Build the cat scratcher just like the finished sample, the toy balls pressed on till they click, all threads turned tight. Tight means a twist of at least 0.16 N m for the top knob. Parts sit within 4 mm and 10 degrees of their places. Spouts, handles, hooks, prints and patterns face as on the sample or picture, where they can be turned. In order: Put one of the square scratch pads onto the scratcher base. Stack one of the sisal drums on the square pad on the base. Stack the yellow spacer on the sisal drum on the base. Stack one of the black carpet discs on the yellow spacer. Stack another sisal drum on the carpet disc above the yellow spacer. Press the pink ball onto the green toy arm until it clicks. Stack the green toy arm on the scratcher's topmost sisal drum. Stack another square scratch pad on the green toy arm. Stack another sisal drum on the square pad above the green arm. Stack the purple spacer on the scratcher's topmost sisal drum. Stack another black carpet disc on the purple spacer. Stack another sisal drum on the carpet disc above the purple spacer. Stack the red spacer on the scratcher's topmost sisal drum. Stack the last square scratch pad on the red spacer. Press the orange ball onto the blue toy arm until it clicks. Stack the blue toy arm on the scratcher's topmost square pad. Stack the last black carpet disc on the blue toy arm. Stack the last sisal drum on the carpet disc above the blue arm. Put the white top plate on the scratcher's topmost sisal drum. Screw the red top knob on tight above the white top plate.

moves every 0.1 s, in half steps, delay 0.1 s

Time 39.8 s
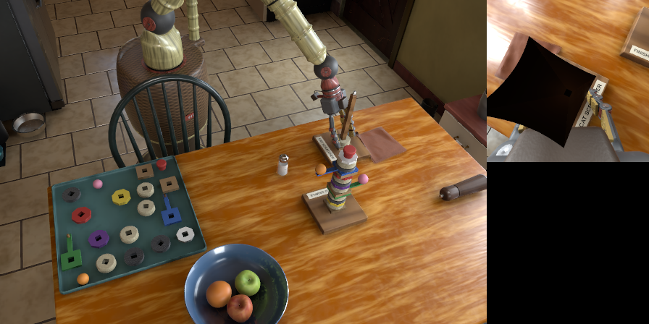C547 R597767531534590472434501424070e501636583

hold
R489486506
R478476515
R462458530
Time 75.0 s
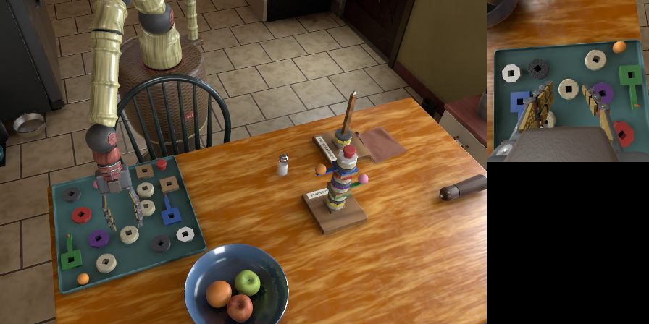C547 R416764433512593465405500469066e414631537

R499506501500496500500
R499518501
R497530503500496500500
R499534501497498500460
R500530503497500500460
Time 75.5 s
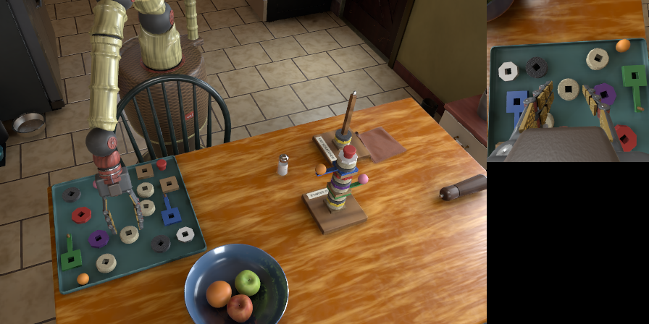C547 R416768433513593465406500466066e414634535

R500520503500500500460
R500510503500500500500
R500500503500500500460
R500496503500500500460
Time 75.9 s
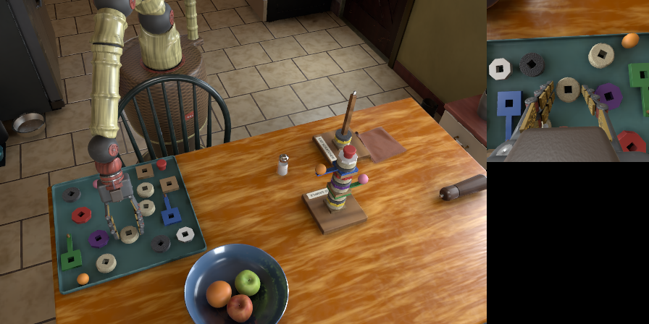C547 R416774433513593465406500466055e413637533

R500494503500500500490
R500496503500500500490
R500496503500500500490
hold
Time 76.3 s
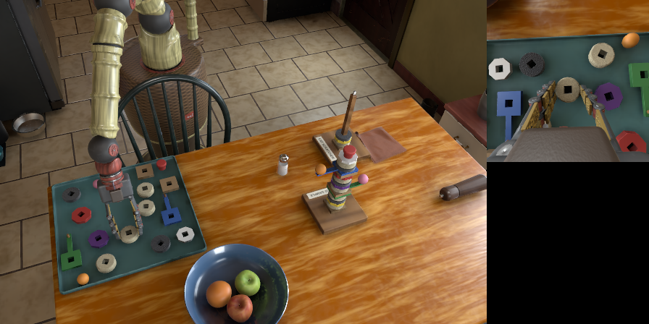C547 R416774433513593465406500466054e413637533

hold
R500482503
R500464503
R502438504
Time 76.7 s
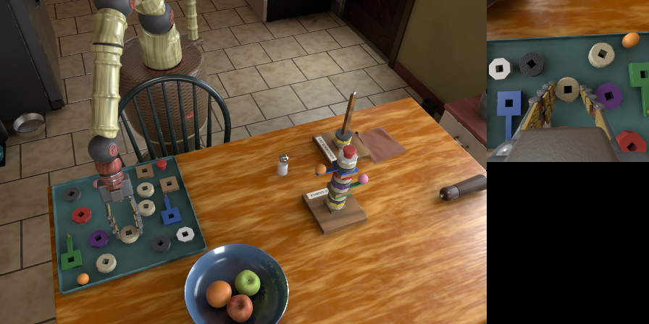C547 R416772433513593465406500466053e414635535

R509418508
R525402514
R544404526
R564422539
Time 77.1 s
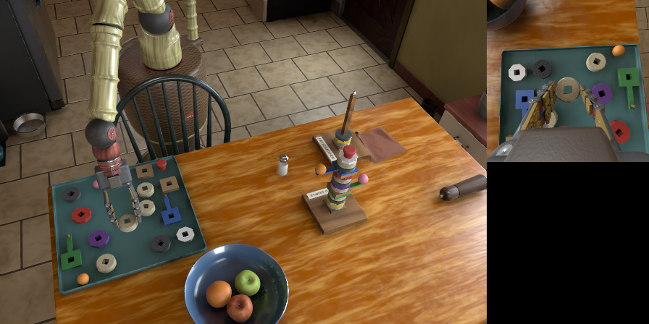C547 R418757434513593465406500466053e415626540

R580440545
R590454549500500500500
R592462550
R592466553
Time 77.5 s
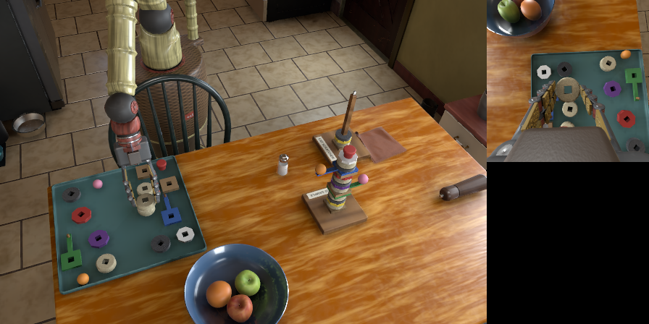C547 R434743443512593464406500467053e424615551

R592464553
R593464555
R593466555
R592466553
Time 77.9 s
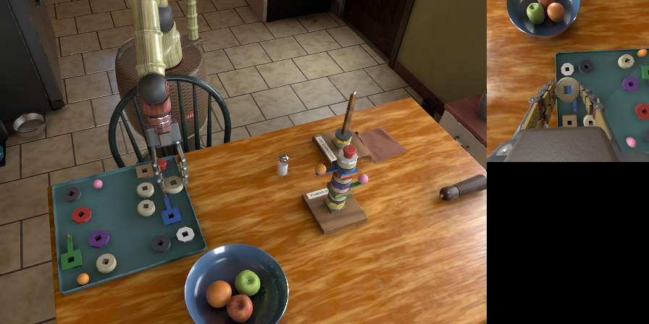C547 R457736456512593464406500467053e434607564

R592464553
R592464553
R593464552
R593466552
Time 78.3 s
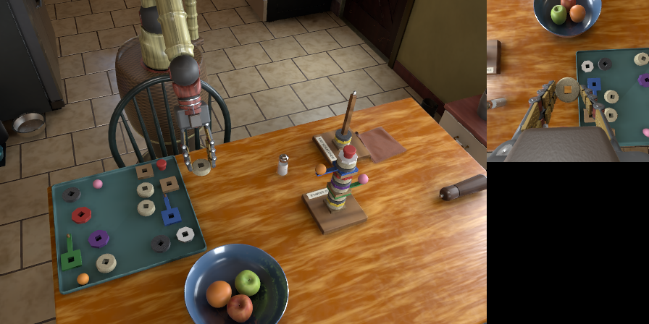C547 R475730466512593464406500466053e439603571

R592466553
R592466553
R592464553
R591466552500500500500
